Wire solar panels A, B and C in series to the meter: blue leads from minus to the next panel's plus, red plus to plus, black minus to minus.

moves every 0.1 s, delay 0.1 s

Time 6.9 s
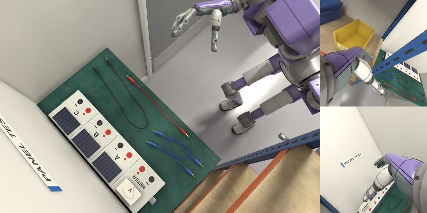C573 R520658346464536414407479530096t515488623i521606624m504606625r487607622e530688434 L583699271429555543528466590096t515512623i521394624m504394625r487393622e694696272

hold
Rm500498500
Ri498500500m500481499r500489501
Ri496500500m500456485r500458494
Ri495500500m502444462r502436467
Rm502457456r503447447
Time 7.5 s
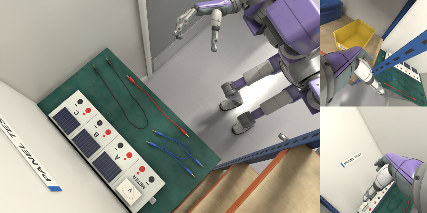C573 R520658346464536414407479530087t515488623i518605624m504574619r487580621e530688435 L583699271429555543528466590096t515512623i521394624m504394625r487393622e694696272

Ri498500500m502480467r502475456
Rm501495486r501495477
Rm500498493r500499493
Rm500500495r500500495
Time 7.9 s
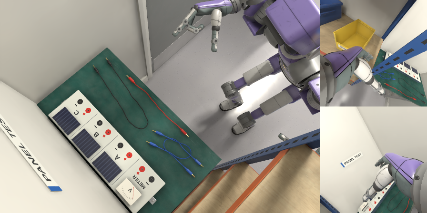C573 R520658346464536414407479530071t515488623i516605624m506543579r490539571e530688434 L583699271428555543528466590096t515512623i521394624m504394625r487393622e694696272

Rr500501496 Lm500502500
Li498500500m500519499r500511501
Li496500500m500544485r500542494
Li495500500m502556462r502564467
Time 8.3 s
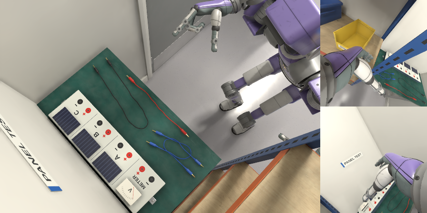C573 R520658346464536414407479530072t515488623i516605624m506543574r490540566e530688434 L583699271428555543528466590096t515512623i520394624m504405625r487399622e694696272

Li496500500m502543456r503553448
Lm502519467r503526454
Lm501505486r501503475
Lm500502493r500500492
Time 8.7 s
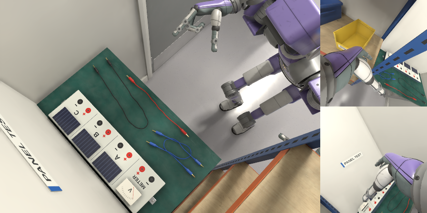C573 R520658346464536414407479530071t515488623i516605624m506543574r490540566e530688434 L583699271428555543528466590072t515512623i516395624m506456580r490461572e694696272

Li500503501m500500495r500500496
R498505501501499502500t500506501i499494501 L503500503500502500500t500494501i500511501r500500498
R495514504504499504500t500511501i499489501 L507500507500505500500t500489502i500516500
R491524507506498507500t500512501i500489501 L512500512500509500500t500488501i500514496
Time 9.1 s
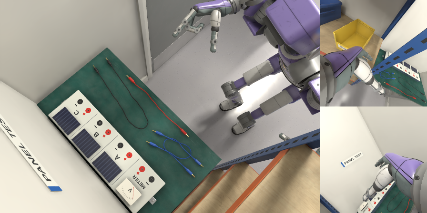C573 R519660346464537414407476529067t515491624i515602625m506543574r490540566e530689435 L584699272429555544530467589065t515509624i515402625m506456574r490460566e694696272

R488531509508496509500t500511499i500488495 L517500516500512500500t500489499i500512488
R487538511510495511500t500510494i500487488 L518500517500513500500t500490494i501512484
R486542511511495512500t500512487i501486483e512528536 L515500515500511500500t500489487i501511487
R485543511511495513500t500512484i501489487e517527538 L510500510500508500500t501488484i501510493e503505504
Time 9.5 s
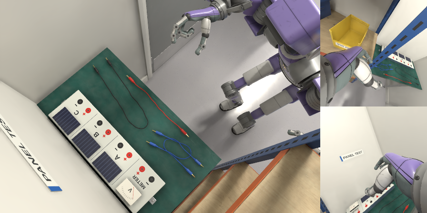C573 R514675351463543418410460519042t515506621i515583617m506543574r490540566e531699446 L592699279438555555544467583040t515494622i516421611m506456574r490460566e698701275

R484544512512495513500t501510487i502490493e520526536 L506500505t501490487i501510498e500506500
R484544512512495513500t501511493i501490498e522523533 L503500502500502499500t501488493i500505500e499504498
R485545512511495513500t501510498e524521530 Lt501490497i501505500
R485544512511495513500t501511499i500495500e524517526 Lt501489499i501504500
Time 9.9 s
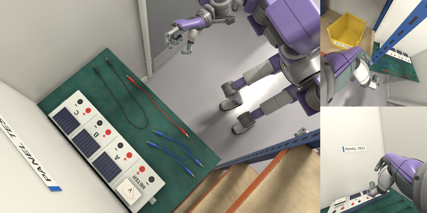C573 R507694356460549423420441504022t516520607i517570607m506543574r490540566e539711462 L594699281442556559549467580022t517480607i517431608m506456574r490460566e700704276

R486544511511495513500t501505500i500500501e523511523 Lt500496498i501508497m500500499r500500498
R485546510512495513500t500503498i501493497m500500499r500500499 Lt499504500i500502500m500500501r500500499
R486545510512495512500t499494500i500497500m500500501r500501500 Lt500501500m500500501r500501500
R486545511511496512500t500499500m500500501r500501500 Lt500498501m500500501r500500501
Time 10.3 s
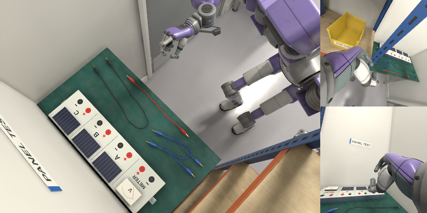C573 R500714361455554429433427486012t517528606i518565606m506543573r490540566e549717472 L594699281442556559549467580015t517476606i518436607m506456574r490460565e699704276

R486544511511496513500t501504499i501496499m500501500 Lt501496500
R486544510511495513500t502517494i503486493m500500497r500500497 Lt500497499i500503499
R487544510511495513500t500502500i500501500m500501500r500499500 Lt501488495i502513494m500500497r500500498
R489537508510496511500t500498502m500500501 Lt500499500i500500501m500501500r499500500
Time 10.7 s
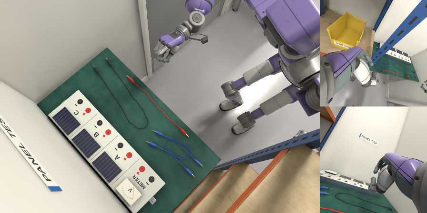C573 R494734366449557435449419469001t518534603i520557603m506544573r490541565e555720476 L594699281442556559549467580011t517472606i518436607m506456574r490460566e699704276

R491531507508497509500 Li499497501m500500501r500500501
R494520505505498506500 Lm500500502r500500501
R496511503503499503500
R498505501
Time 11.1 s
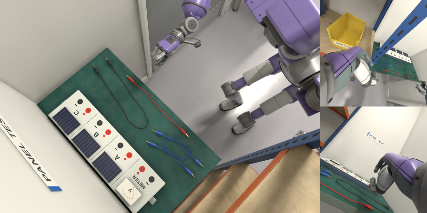C573 R491746369445557439461418458010t518529606i518565607m506544574r490540566e556724476 L594699281442556559549467580010t517471606i518435607m506457574r490460566e699704276

R500501500501500501500
hold
hold
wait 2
Re502506500
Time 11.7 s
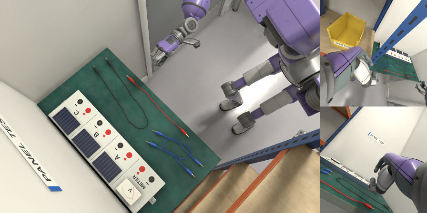C573 R491747369445557440461418457010t518529607i518565607m506544574r490540566e556724476 L594699281442556559549467580011t517471606i518435607m506457574r490460566e699704276

Re504511501
Re505515500
Re506517500
Re506517499
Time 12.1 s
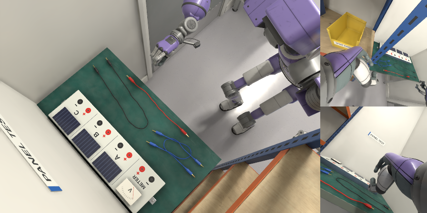C573 R491747369445557440461418457010t518529607i518565607m506544574r490540566e557728476 L594699281442556559549467580011t517471606i518435607m506457574r490460566e699704276

Re507519499
R499500500e507520498
Re507520497
Re507520496
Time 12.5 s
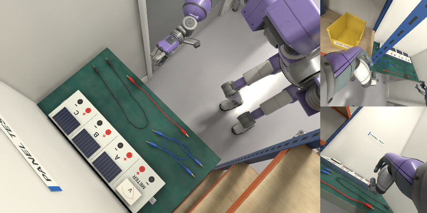C573 R491747369445558440461418457010t518529607i518565607m506544574r490540566e560736475 L594699281442556559549467580011t517471606i518435607m506457574r490460566e699704276

Re507520496
Re507519496
Re507518495
Re506517494
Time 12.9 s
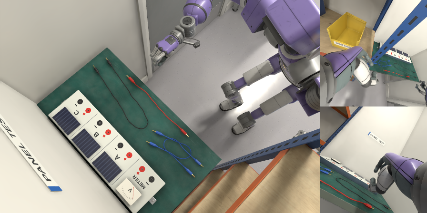C573 R490747369445558440461418457010t518529607i518565607m506544574r490540566e563745474 L594699281442556559549467580011t517471606i518435607m506457574r490460566e699704276

Re506518494
Re506518493
Re507518492
Re507518491
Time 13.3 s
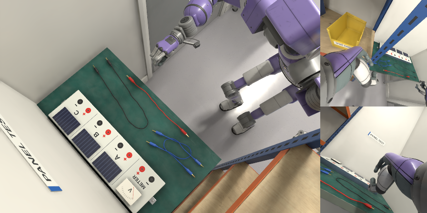C573 R490747369445557440461418458010t518529607i518565607m506544574r490540566e565752471 L594699281442556559549467580011t517471606i518435607m506457574r490460566e699704276

Re507519489
R500500500500500500500e508521487
Re506516490
hold
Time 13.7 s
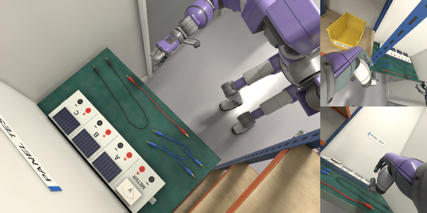C573 R490747369445557440461418458010t518529607i518565607m506544574r490540566e568760466 L594699281442556559549467580011t517471606i518435607m506457574r490460566e699704276

hold
hold
Re502506496
Re506515488
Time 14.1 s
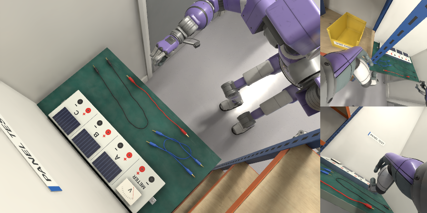C573 R491747369445557440461418458010t518529607i518565607m506544574r490540566e569762465 L594699281442556559549467580011t517471606i518435607m506457574r490460566e699704276

Re508521482
Re509523479
Re509525474
Re510525469
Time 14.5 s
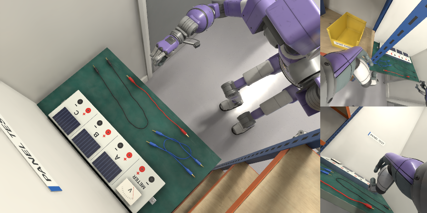C573 R491747369445557440461418457010t518529607i518565607m506544574r490540566e572770458 L594699281442556559549467580011t517471606i518435607m506457574r490460566e699704276

Re510525464
Re509524460
Re508522456
Re507518454
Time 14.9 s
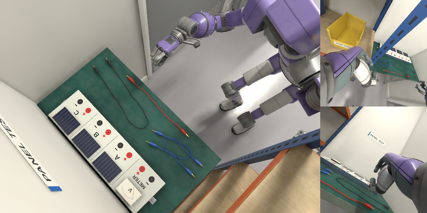C573 R491747369445557440461418458010t518529607i518565607m506544574r490540566e576781443 L594699281442556559549467580011t517471606i518435607m506457574r490460566e699704276

Re504511468
hold
hold
hold
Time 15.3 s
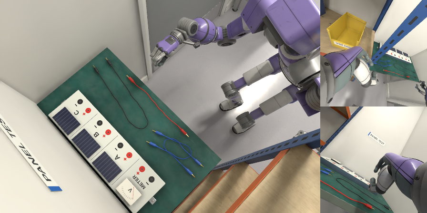C573 R491747369445557440462418457010t518529607i518565607m506544574r490540566e578786430 L594699281442556559549467580011t517471606i518435607m506457574r490460566e699704276

hold
hold
B501497503
B502493507
B503488511
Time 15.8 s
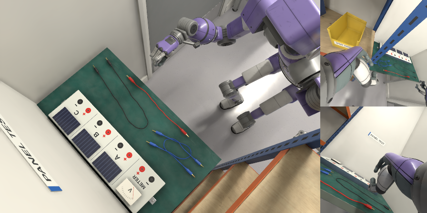C573 R490746369445557439462418457010t518529607i518565607m506544574r490540566e577786430 L595699281441556559549467581011t517471606i518435607m506457574r490460566e699704276

B503483515
L499500501 B504478518
B506474522
B507471526
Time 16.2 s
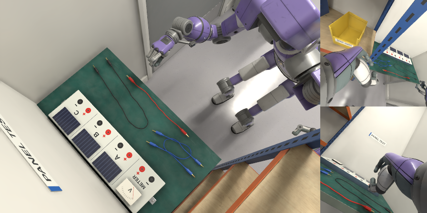C573 R486746368448557437464418455010t518529607i518565607m506544574r490540566e571786433 L594699286438556556545467583011t517471606i518435607m506457574r490460566e699704285

B508469528
B508467530
B509465532
B509464532
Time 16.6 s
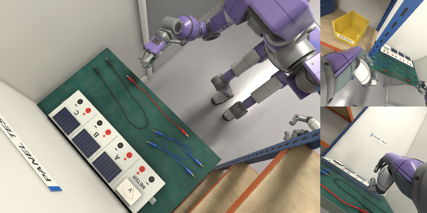C573 R478747366454557432468418452010t518529607i518565607m506544574r490540566e558786438 L594699294434556550537467587011t517471606i518435607m506457574r490460566e698704301

B509464532
B508464532
B508465531
B508467530
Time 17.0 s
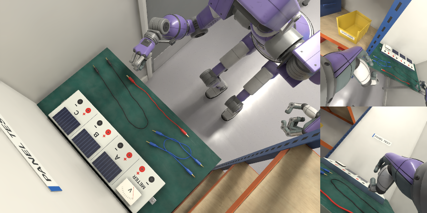C573 R470747363461557428473418449010t518529607i518565607m506544574r490540566e542786443 L592699303429556543529467590011t517471606i518435607m506457574r490460566e696704321

B508468528
B507472525
B506475522
B505479519
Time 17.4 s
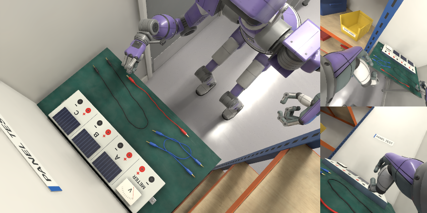C573 R463747361467557425477418447010t518529607i518565607m506544574r490540566e528786446 L590699310426556537521467592011t517471606i518435607m506457574r490460566e692704337

B504483516
B503487512
B501492507
hold
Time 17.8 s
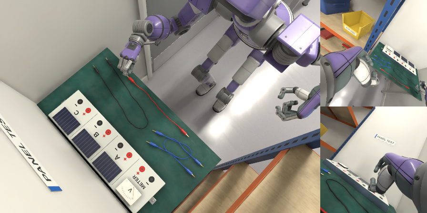C573 R460747359470557424479418446010t518529607i518565607m506544574r490540566e520786446 L588699314424556534517467593011t517471606i518435607m506457574r490460566e689704346

hold
hold
hold
hold
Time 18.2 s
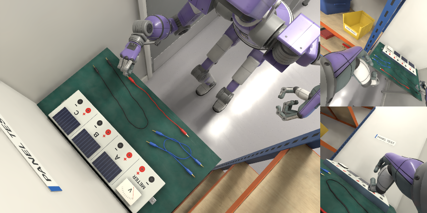C573 R460747358470557424479418446010t518529607i518565607m506544574r490540566e520786447 L589699314424556534517467593011t517471606i518435607m506457574r490460566e689704347

hold
hold
L491505497499501499500
L481510494498502499500
L470515491496503498500
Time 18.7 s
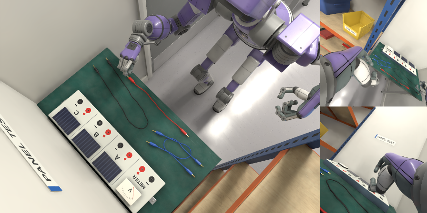C573 R460747359470557424479418446010t518529607i518565607m506544574r490540566e520786447 L587700313425556534517467593011t517471606i518435607m506457574r490460566e688703346

L462519488495503497500
L457522486494504497500
L455523486494504497500e467507445
L454524486494504496500e458521439
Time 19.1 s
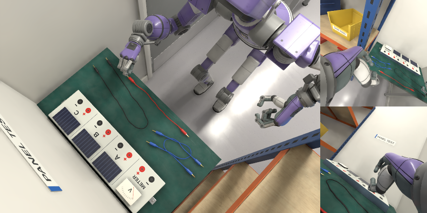C573 R460747359470557424479418446010t518529607i518565607m506544574r490540566e520786447 L572708309429562534521473594011t517471606i518435607m506457574r490460566e680700330

L453524485494504496500
L453524485494504497500
L453524486493504497500e444535461
L454526488493504497500
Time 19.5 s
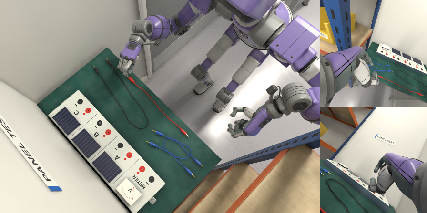C573 R460747358470557424479418446010t518529607i518565607m506544574r490540566e520786447 L552718303435568533527479594011t517471606i518435607m506457574r490460566e658713305

L455528490493504496500
L458534494493504496500
L460538498493504496500
L464539500494504496500
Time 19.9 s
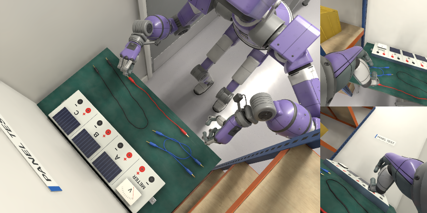C573 R460747358470557424479418446010t518529607i518565607m506544574r490540566e520786447 L532732299441575531532487594011t517471606i518435607m506457574r490460566e636725296

L464540501494504497500
L463541501493504497500
L463541502493505496500
L466540502494504496500e470516504
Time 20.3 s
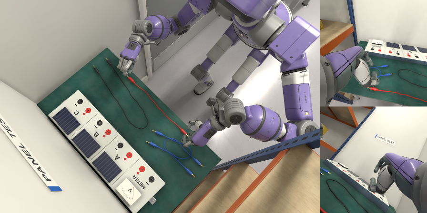C573 R460747358470557424479418446010t518529607i518565607m506544574r490540566e520786447 L516749299447580527538494592011t517471606i518435607m506457574r490460566e621735295

L469540502494504497500
L478534501495503498500
L486529502
L493518501499500499500
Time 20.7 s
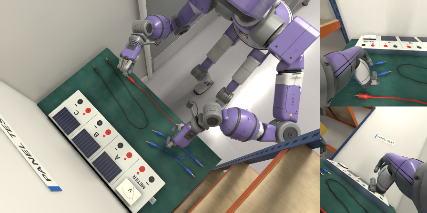C573 R460747358470557424479418446010t518529607i518565607m506544574r490540566e520786447 L504766300453585524544499590011t517471606i518435607m506457574r490460566e610743297

L497511501499501499500
hold
hold
hold
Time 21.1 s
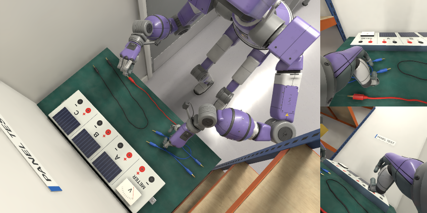C573 R460747358470557424479418446010t518529607i518565607m506544574r490540566e520786447 L502772301454586523545500589011t517471606i518435607m506457574r490460566e608745299

hold
L495503502
L490506504
L485510507
L482512508500499500500
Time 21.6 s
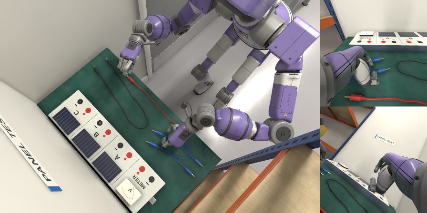C573 R460747358470557424479418446010t518529607i518565607m506544574r490540566e520786447 L500773301454586523545500589011t517471606i518435607m506457574r490460566e606746299

L486514506e488506504
L493515503
L498511501
L500507501
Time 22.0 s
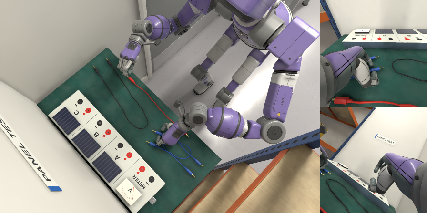C573 R460747358470557424479418446010t518529607i518565607m506544574r490540566e520786447 L494778304454586523544500590011t517471606i518435607m506457574r490460566e601749301

L500503500
hold
hold
hold
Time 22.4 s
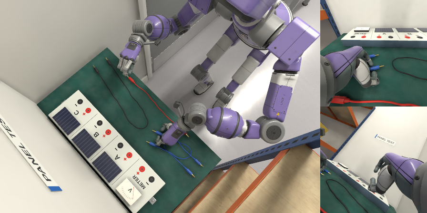C573 R460747358470557424479418446010t518529607i518565607m506544574r490540566e520786447 L494780304454586523544500590011t517471606i518435607m506457574r490460566e601750302

hold
L500502500
hold
L500503500
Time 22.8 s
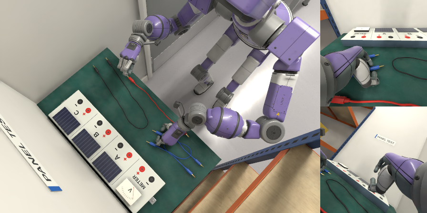C573 R460747358470557424479418446010t518529607i518565607m506544574r490540566e520786447 L494780304454586523544500590011t517471606i518435607m506457574r490460566e601750302

L500503500
L500500500
Lt500500501
hold
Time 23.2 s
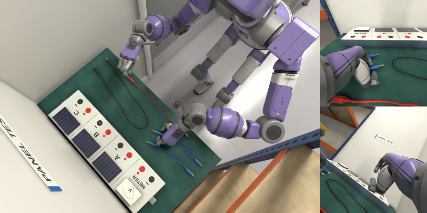C573 R460747359470557424479418446010t518529607i518565607m506544574r490540566e520786447 L494781304454586523544500590011t517471606i518435607m506457574r490460566e601750302

hold
hold
hold
hold
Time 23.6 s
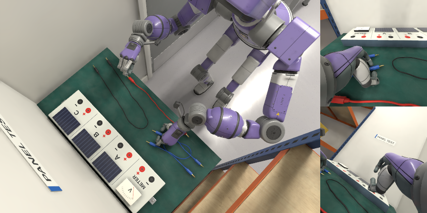C573 R460747358470557424479418446010t518529607i518565607m506544574r490540566e520786447 L494781304454586523544500590010t517471607i518435607m506457574r490460566e601750302

Lt500498500i500502501
Lt500495500i500504501
Li500505500
Li501505500
Lt500498500i501506500
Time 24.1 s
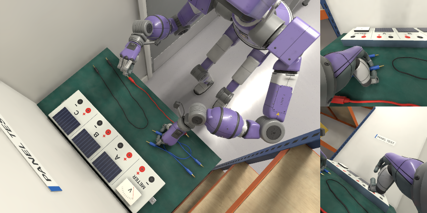C573 R460747358470557424479418446010t518529607i518565607m506544574r490540566e520786447 L494780304454586523544500590005t518467607i518439608m506457574r490460566e601750302

Li501505500
Lt500498500i500500499
Lt500499498i500503498m500500499
Lt501496497i501506497m500500497r500500498
